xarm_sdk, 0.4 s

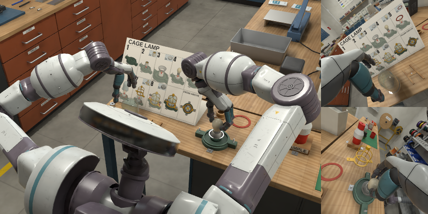R 708 -55 103, 1 1 -100, -30 -95 -2, 35, tips 21 31 152, 33 85 154, 9 86 154. L 677 358 145, 1 0 -100, -100 1 -1, 103, tips 21 4 154, 34 -119 155, 9 -119 154. Base. Camera -391 -361 1021, 71 36 -60, 45 -89 -1
right.set_servo_cartesian([708.4, -54.9, 103.0, -179.1, 0.0, -17.6])
right.set_gripper_position(247)
right.move_thumb(21.2, 30.8, 152.4)
right.move_index(33.5, 85.2, 154.0)
right.move_middle(8.8, 86.4, 154.0)
left.set_servo_cartesian([677.2, 358.3, 144.8, -179.4, 0.0, -90.8])
left.set_gripper_position(732)
left.move_thumb(21.2, 3.7, 153.6)
left.move_index(34.1, -119.3, 154.9)
left.move_middle(8.8, -119.2, 154.5)
base.move(0.0, 0.0, 0.0)

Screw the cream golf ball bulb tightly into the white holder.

right.set_servo_cartesian([708.1, -58.6, 98.9, -179.9, 0.0, -69.2])
right.set_gripper_position(139)
right.move_thumb(22.8, 47.4, 148.7)
right.move_index(32.7, 78.9, 152.3)
right.move_middle(8.4, 77.0, 150.9)
left.set_servo_cartesian([677.6, 357.8, 144.9, -179.4, 0.0, -90.8])
left.move_thumb(21.3, 3.6, 153.6)
left.move_index(34.1, -119.5, 154.9)
left.move_middle(8.8, -119.4, 154.4)
base.move(-0.1, 0.2, 0.0)
